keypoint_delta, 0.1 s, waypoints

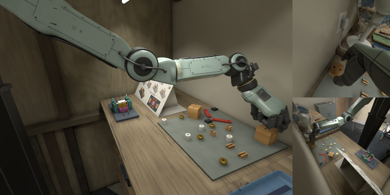R 442 352 556, 27 93 24, 45 10 -89, 46, tips 20 12 148, 20 100 150, 8 53 90, -13 49 79. Base. Camera 1277, -2 37 93, 100 7 0

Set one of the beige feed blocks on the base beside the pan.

R500528500506501488494499512t500509500i500491500m500500500r500500499 B500500500
